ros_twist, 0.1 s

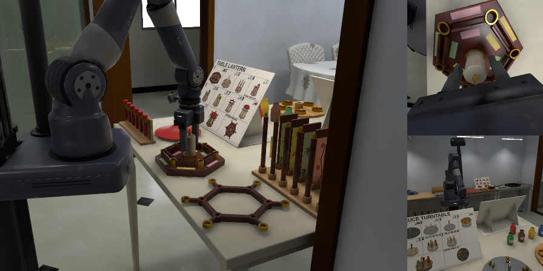R 355 199 70, 0 0 -100, 63 78 0, 58. Base. Camera 216 -892 483, 16 93 -33, 99 -16 1

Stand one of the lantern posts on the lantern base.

twist: {linear: {x: 0.001, y: 0.000, z: 0.027}, angular: {x: 0.00, y: 0.00, z: 0.00}}
gripper: {position: 0.058}
cmd_vel: {linear: {x: 0.000, y: 0.000}, angular: {z: 0.00}}
